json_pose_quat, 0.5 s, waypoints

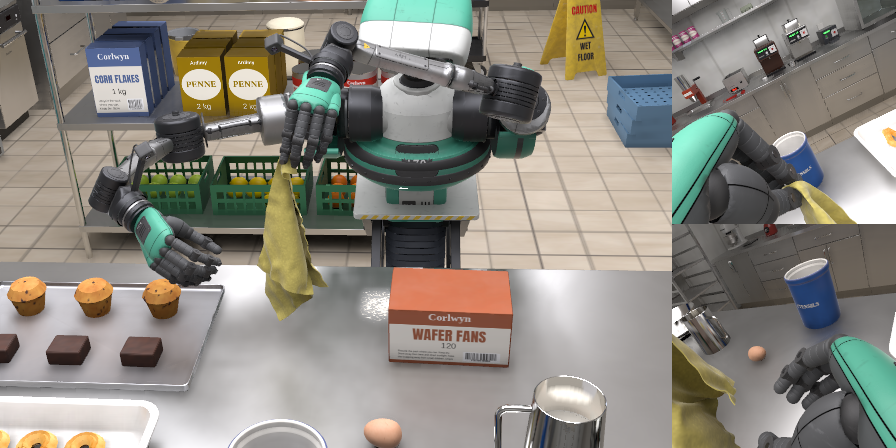R 576 -337 186, -11 85 -51, 99 16 5, 35, tips 15 22 124, 21 72 125, 4 71 125, -13 72 122, -28 74 109. L 571 -198 363, 41 -26 -87, -91 0 -43, 0, tips 15 -39 125, 22 -50 126, 4 -50 126, -13 -47 122, -27 -49 109. Camera 1702 -12 872, -87 -9 -48, -8 100 -4
{"right": {"position": [0.576, -0.337, 0.186], "rotation": [0.363, -0.555, -0.668, -0.337], "gripper": 0.035, "thumb": [0.015, 0.022, 0.124], "index": [0.021, 0.072, 0.125], "middle": [0.004, 0.071, 0.125], "ring": [-0.013, 0.072, 0.122], "little": [-0.028, 0.074, 0.109]}, "left": {"position": [0.571, -0.198, 0.363], "rotation": [0.062, -0.663, 0.705, -0.243], "gripper": 0.000, "thumb": [0.015, -0.039, 0.125], "index": [0.022, -0.050, 0.126], "middle": [0.004, -0.050, 0.126], "ring": [-0.013, -0.047, 0.122], "little": [-0.027, -0.049, 0.109]}}

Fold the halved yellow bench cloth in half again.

{"right": {"position": [0.578, -0.291, 0.200], "rotation": [0.328, -0.627, -0.593, -0.384], "gripper": 0.032, "thumb": [0.015, 0.023, 0.124], "index": [0.021, 0.070, 0.125], "ring": [-0.013, 0.071, 0.122], "little": [-0.028, 0.073, 0.109]}, "left": {"position": [0.571, -0.198, 0.364], "thumb": [0.017, -0.055, 0.120], "index": [0.021, -0.042, 0.123], "middle": [0.004, -0.047, 0.124], "ring": [-0.013, -0.048, 0.122]}}
